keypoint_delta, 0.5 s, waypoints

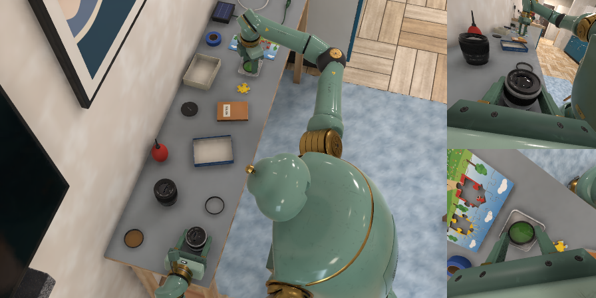R 11 1492 1223, -1 100 0, 44 0 -90, 53. L -161 1482 570, 30 26 92, 95 1 -31, 63. Base. Camera 2315, -5 86 51, 100 6 0

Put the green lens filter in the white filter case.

R500506500504501493496501507 L500499500483501506515502495 B500500500
